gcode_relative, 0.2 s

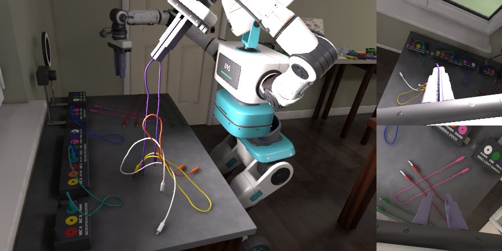R 540 -318 923, 0 0 -100, 43 -90 0, 30. L 500 276 1175, 56 -7 -82, 35 -88 32, 3. Base. Camera 668 994 1370, -31 -82 -47, -95 31 9

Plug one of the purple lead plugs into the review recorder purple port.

T2 G91 G1 X-0.1 Y-0.4 Z1.4 A0.0 B0.0 C0.0 S0.4
